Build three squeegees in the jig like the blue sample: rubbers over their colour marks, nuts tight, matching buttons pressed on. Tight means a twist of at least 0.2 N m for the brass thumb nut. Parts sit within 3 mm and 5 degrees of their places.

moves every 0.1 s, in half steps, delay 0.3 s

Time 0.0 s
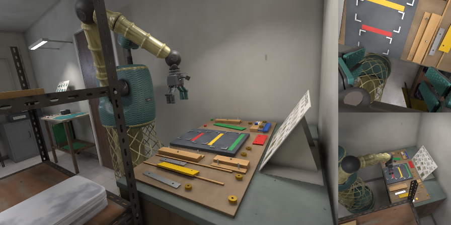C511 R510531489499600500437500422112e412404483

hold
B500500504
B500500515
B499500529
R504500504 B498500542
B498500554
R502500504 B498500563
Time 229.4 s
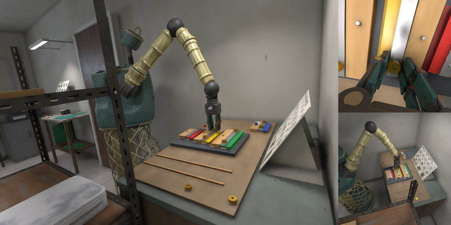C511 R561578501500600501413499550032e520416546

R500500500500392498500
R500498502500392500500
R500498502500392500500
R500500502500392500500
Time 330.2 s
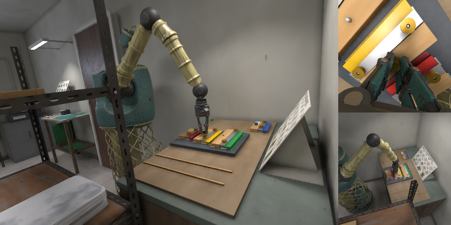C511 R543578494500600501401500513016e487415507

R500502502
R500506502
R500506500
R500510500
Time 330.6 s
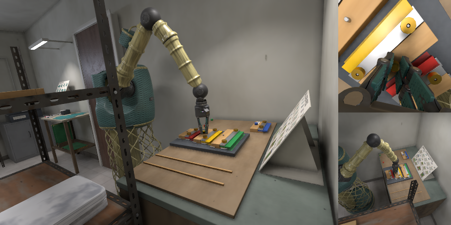C511 R543578494500600501401500513016e487415507

R500514500
R500516500
hold
hold
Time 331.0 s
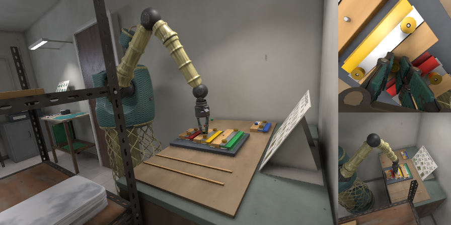C511 R543579494500600501401500513016e487415507

R500508500
R500500500
hold
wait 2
R500504500
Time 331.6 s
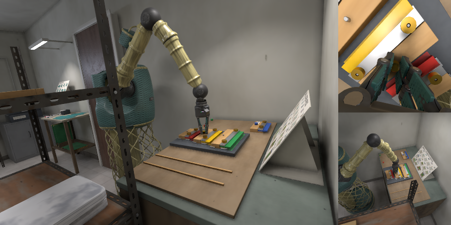C511 R543578494500600501401500513016e487415507

R500508500
R500512500
R500516500
R500520500
R500524500
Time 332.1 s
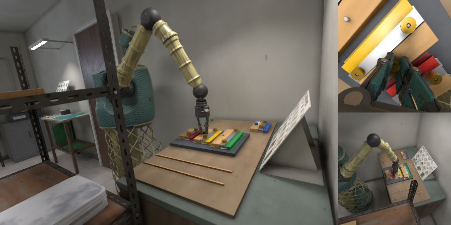C511 R543579494500600501401500513016e487415507

hold
hold
hold
R500512500
R500502500
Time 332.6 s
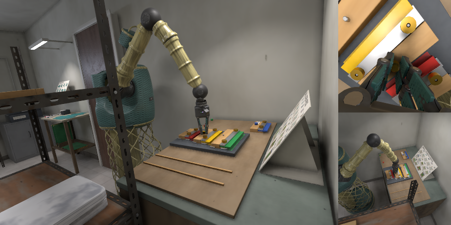C511 R543579494500600501401500513016e487415507

R500500500
hold
hold
R500498500500500500514
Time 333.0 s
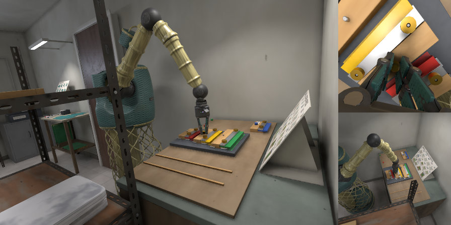C511 R543579494500600501401500513016e487415507

hold
hold
R500500502
R500488502
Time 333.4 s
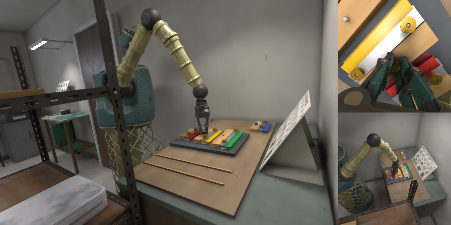C511 R543579494500600501401500513029e487415507

R500468502
R504450520500492500500e471470510
R508444552500478500500e472466524
R515458585498464502500e489472537
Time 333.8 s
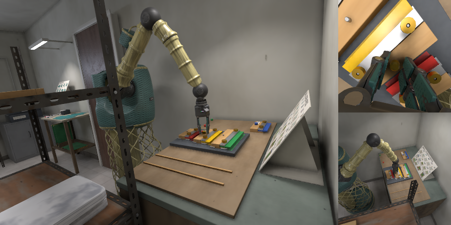C511 R543576494500600501401500513030e485413508

R523480611498454500500e509486543
R526496624500450500500
R524502626502450500500
R522502627502448500500
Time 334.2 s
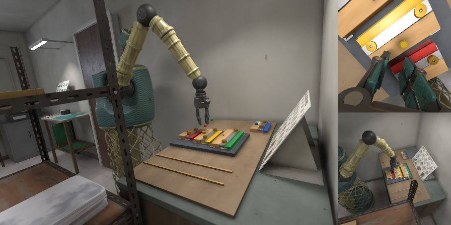C511 R547567511500600500401500488030e483407516

R522500627500448500500e527506542
R524500626500448500500e527510540
R524500626502448500500
R521514615502452500500
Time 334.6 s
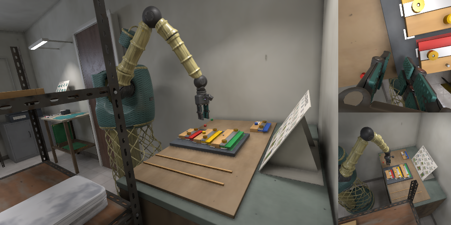C511 R553567539500600500413500451030e489407527

R517536593502462500500
R513550561502474500500
R506550526
R500534506
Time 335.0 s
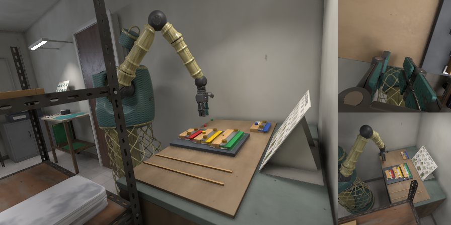C511 R558570563499600500436499423030e497411538

R498514500
R500502498
hold
hold
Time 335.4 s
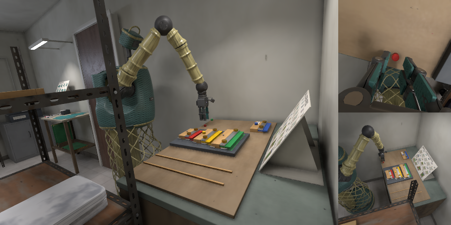C511 R558578567499600500439500420030e503416541

hold
hold
hold
hold
R500516498
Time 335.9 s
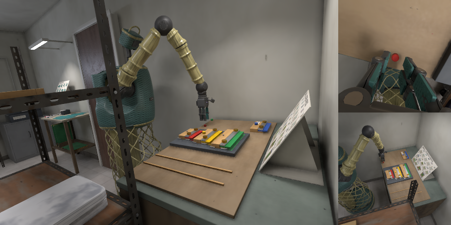C511 R559578566500600501439500420030e503416540

R500532498e520522502
R502544498500498500500e527528506
R502544500e527528512
R500536502e523524512
R500524500e515516509
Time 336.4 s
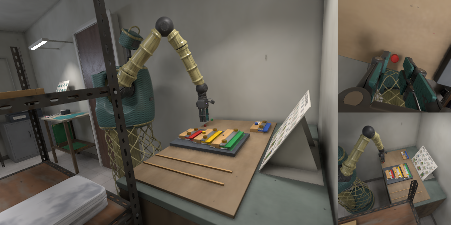C511 R558582566499600501439500420030e507420541

R500512500e508508505
Re502502502
hold
hold
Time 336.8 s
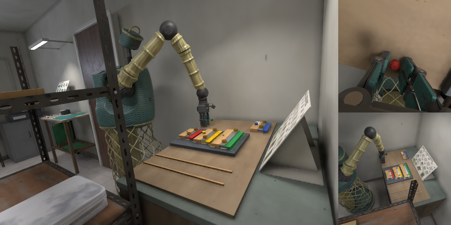C511 R559590566499600501440500420030e510424543

R498500500500500500470
hold
R500500500
hold
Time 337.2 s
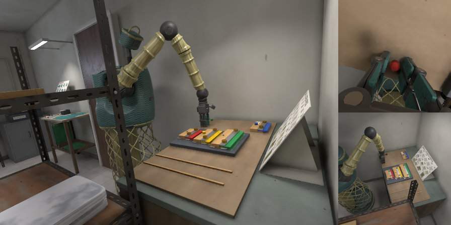C511 R559590566500600501440500420030e510424543

hold
hold
R500496500
R500476500
R498452500
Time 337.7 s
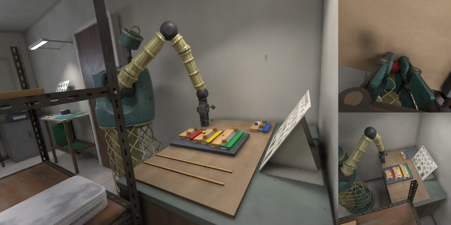C511 R559590566500600501440500420016e510424543

R496422496e452452476
R491402487e435440463
R468414456e427442446
R448440424e426452432
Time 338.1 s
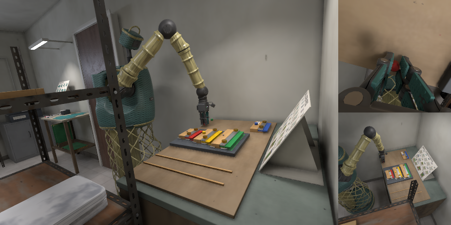C511 R558580566500600500440500420016e504417540

R434470403e434466427
R429492393e442478430
R427502393e447484434
R427502393e443486436
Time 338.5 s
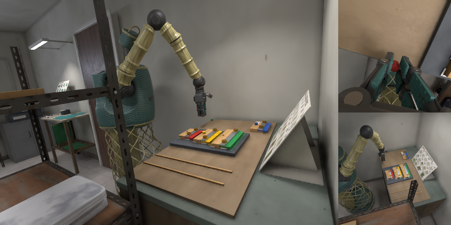C511 R548566551500600501440501420016e488406527

R425500394e441488436
R427504393e441492436
R436518405e460502449
R450532424e485512463
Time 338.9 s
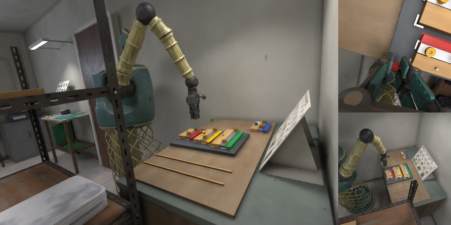C511 R534566531500600501440501420016e474403511

R470540456e515516485
R489540483e532518503
R498526496e527512512
R500508500498500500500e511504507
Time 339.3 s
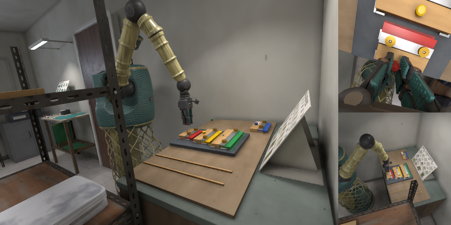C511 R520572512500600502440501420016e469405502

Re502500502
hold
hold
R500504502
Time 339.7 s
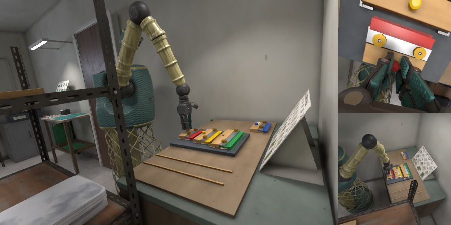C511 R520575511499600500440500420016e472406503

R498506502
R498506502
R500504502
R500506502
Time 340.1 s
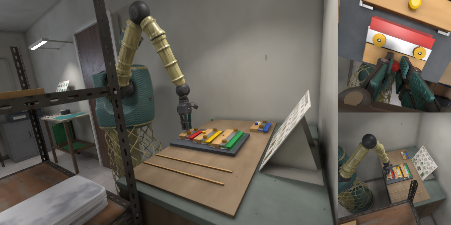C511 R520575512500600500440500420016e473407503

R500506500
R500508500
R500510500
hold
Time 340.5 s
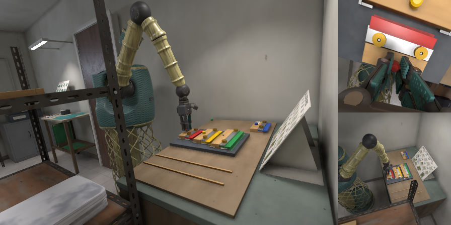C511 R520577512500600500440500420016e474407504

hold
hold
R500502500
R500506500
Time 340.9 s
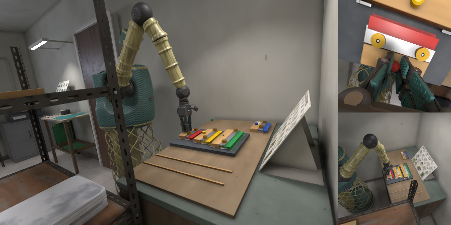C511 R520578512499600500440500420016e476408504

R500508500
R500512500
R500516500
R500518500
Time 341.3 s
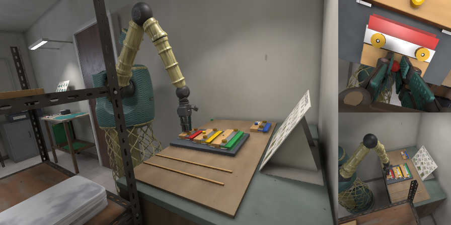C511 R520578512500600500440500420016e476408504

R500522500
R500524500
hold
hold
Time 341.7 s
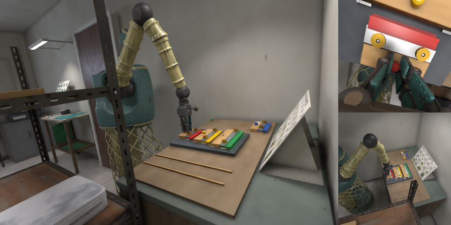C511 R520579512500600500440500420016e477409504

hold
hold
R500508500
R500502500
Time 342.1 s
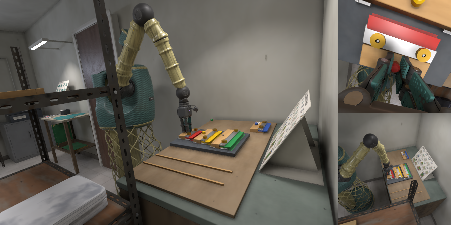C511 R520579512500600500440500420016e478409505

R498500500
hold
hold
R500500500500500500514
hold
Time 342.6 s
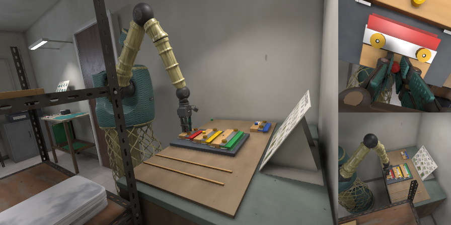C511 R520579512500600500440500420016e477409505

hold
hold
R500496500
R500480500
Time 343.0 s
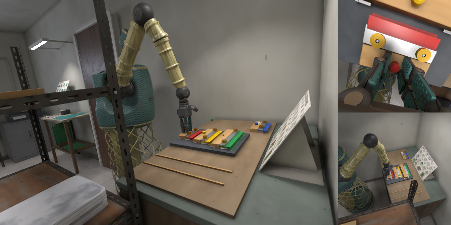C511 R520579512500600500440500420030e477409505

R502460506e459478489
R514444527
R530442550
R550462576
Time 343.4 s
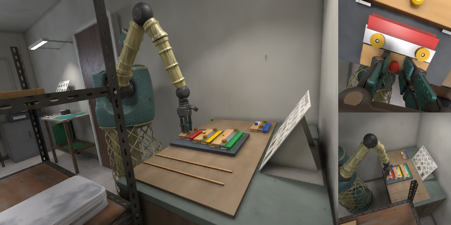C511 R520576512500600500440500420030e473406504

R562488597e547500556
R567500605e559510562
R567502605e557512564
R565502605e555514564
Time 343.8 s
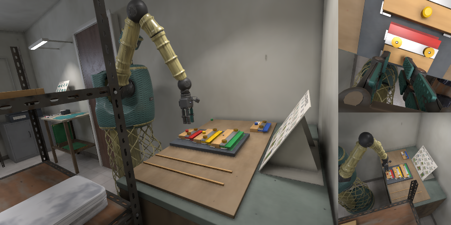C511 R528567524500600500440500420030e475403513

R565500607e551516562
R567500607e549518560
R567500605e547522560
R564500603e545524561
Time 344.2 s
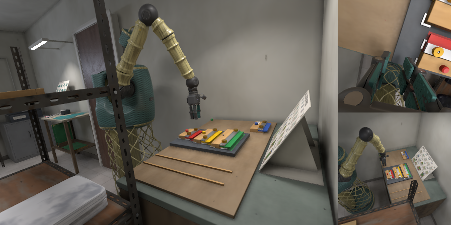C511 R543567547499600500440499420030e487405528

R564502603e545526563
R567500605e543528563
R567502605e541532561
R566502603e539534561
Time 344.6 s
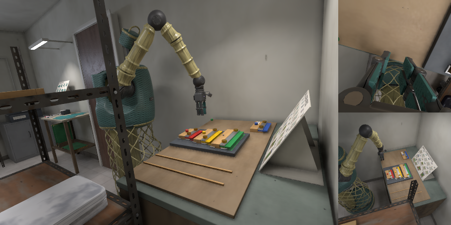C511 R558567570499600500440499420030e498410542

R564504599e539536561
R553524584e540544555
R537548561e542550543
R520552530e537546515
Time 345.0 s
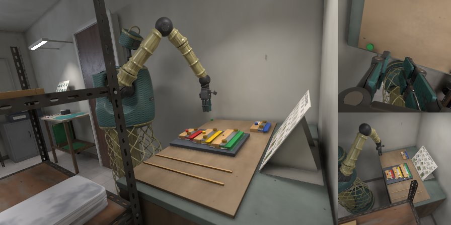C511 R575567595499600500440499420030e507418556

R509542507502502498500e527534490
R500524498e515520485
hold
hold
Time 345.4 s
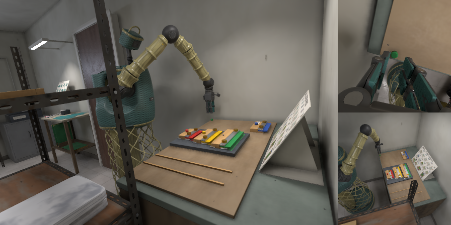C511 R580576604499600500440499420030e515428560

hold
R500516500
R502534498
R502544500e524532494
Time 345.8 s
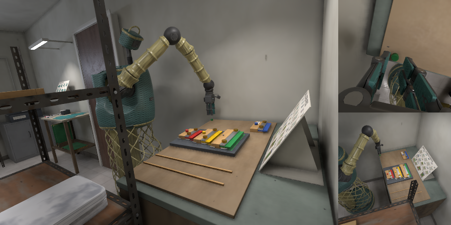C511 R580578604500600500439500420030e515428559

R502544500e525538482
R500536498e519530490
R500524500e512518501
R500510502
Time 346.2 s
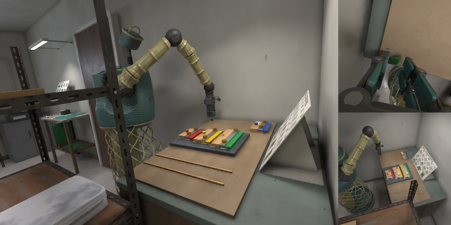C511 R580585604500600501439500420030e520435558

hold
hold
hold
R500500500500500500470
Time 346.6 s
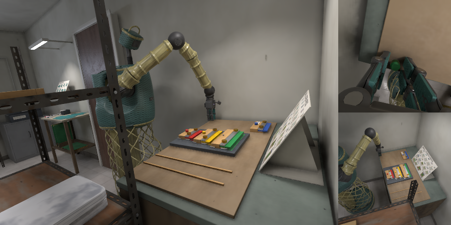C511 R580590604500600500439500420030e521437558

hold
hold
hold
hold
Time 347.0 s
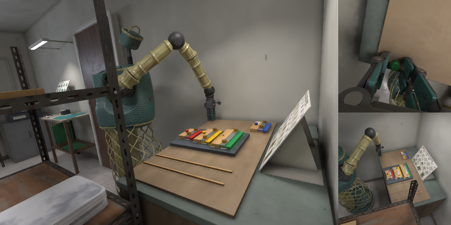C511 R580590604500600501439500420024e521437558

hold
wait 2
R498488500
R498470500
R500442498
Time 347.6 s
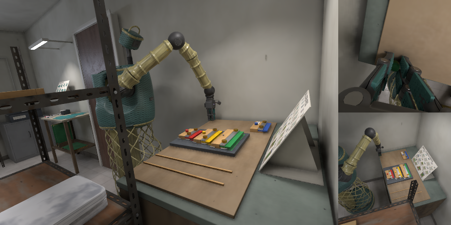C511 R580590604500600501439500420016e521437558

R500416496e466454475
R496408474e460448457
R493420438e459452437
R493446406500500502500e464464421
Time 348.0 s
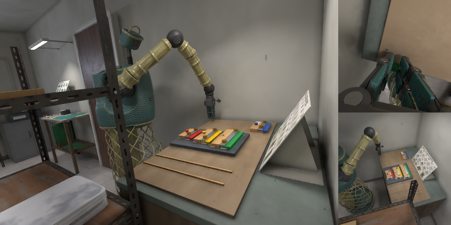C511 R580581604500600500439500421016e516429555

R491478386e471482416
R490496380e475492416
R488500379e473496418
R488500381e472496420
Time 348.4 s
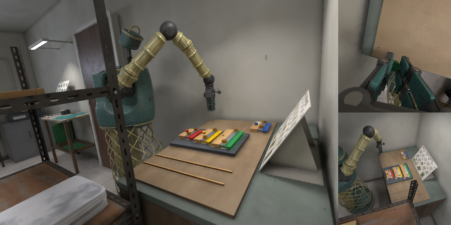C511 R579566588500600501439500420016e508421540

R488500379e470500420
R490500378e468502422
R490500378e466504424
R488500381e466506424
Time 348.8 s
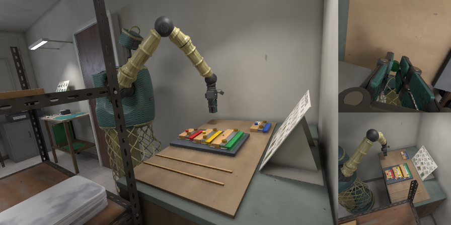C511 R576566562500600501440500420016e501421521

R488500381e464508425
R490500378e462510429
R490500378e460514429
R488498379e458516431
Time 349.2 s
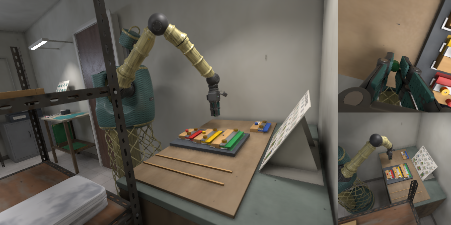C511 R573566535500600501440500420016e492422503

R488498381e459518435
R490500380e461520437
R490500380e461522441
R491510390e468526446
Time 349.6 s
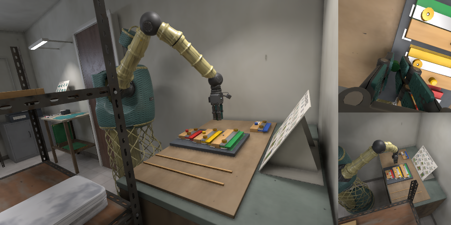C511 R570566504500600501439501420016e483426487

R491526408e483532457
R495538438e498530472
R500540472e509526487
R500528494e512514497
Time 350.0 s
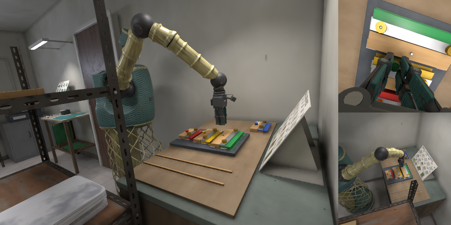C511 R567568482499600501439501420016e475433475

R498512502e506504502
Re502500502
hold
hold
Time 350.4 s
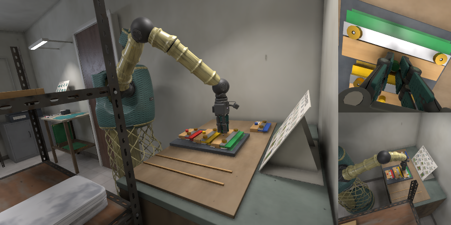C511 R567575476499600501440500420016e477436473

hold
hold
R500498504
hold
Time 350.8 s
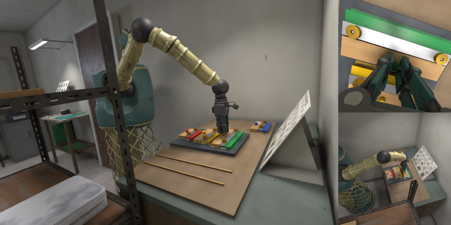C511 R567575476499600501439500420016e477436473

hold
hold
R500502500
R500506500
